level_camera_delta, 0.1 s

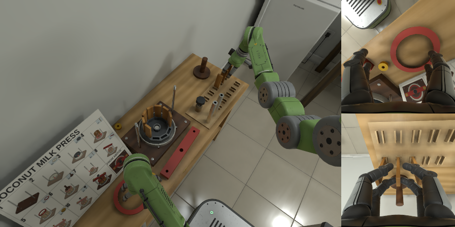R 352 815 794, -14 98 11, -62 0 -79, 18, tips 18 -17 146, 18 17 147, -18 10 145, -18 -10 145. L -65 865 190, 0 100 0, -96 0 -28, 126, tips 18 74 147, 18 -74 146, -18 -74 147, -18 74 146. Base. Camera 928, 4 84 54, 100 -5 0

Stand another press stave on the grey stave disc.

R500489499500500500499t500500500i500500500m500484492r500516492 L500500500t500500500i500500500m500500499r500500500 B500500500
